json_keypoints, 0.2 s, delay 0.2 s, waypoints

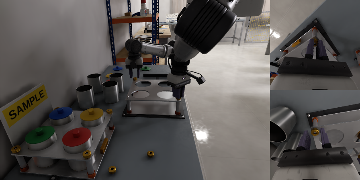R 444 -62 116, 0 0 -100, -99 13 0, 32. L 246 204 111, 0 0 -100, 83 55 0, 12. Base. Camera 421 908 471, 3 -91 -42, -100 0 -5
{"right": {"points": [443.6, -62.4, 235.5, 469.6, -65.9, 115.6, 417.8, -59.1, 115.5]}, "left": {"points": [246.5, 204.3, 230.6, 259.7, 212.9, 110.6, 233.2, 195.3, 110.6]}, "base": [0.0, 0.0, 0.000]}

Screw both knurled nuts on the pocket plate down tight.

{"right": {"points": [442.3, -65.4, 235.5, 468.3, -68.8, 115.5, 416.5, -62.0, 115.4]}, "left": {"points": [245.3, 203.2, 222.6, 258.7, 212.0, 102.6, 232.0, 194.4, 102.6]}, "base": [0.0, 0.2, 0.000]}
